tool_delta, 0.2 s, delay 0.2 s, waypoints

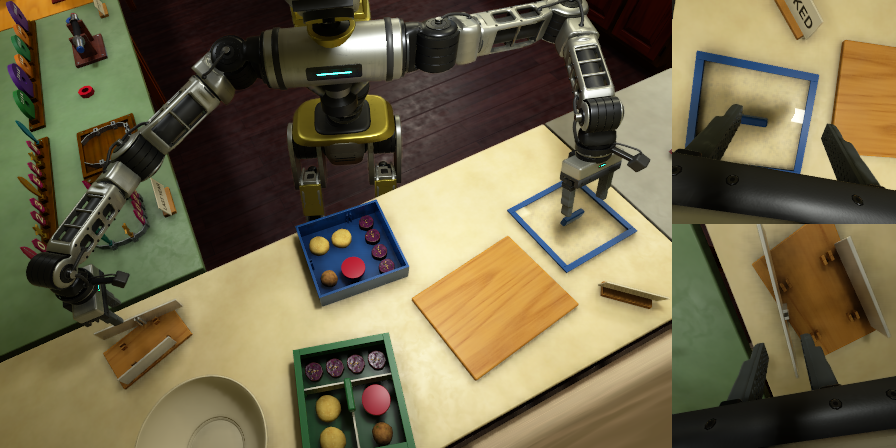R -568 838 330, 0 100 0, 40 0 -92, 36. L 478 793 532, 14 94 -31, -90 -1 -43, 86. Base. Camera 940, -8 84 54, 100 9 0

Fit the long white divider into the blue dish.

R500500500 L504484499503501496500 B499500500
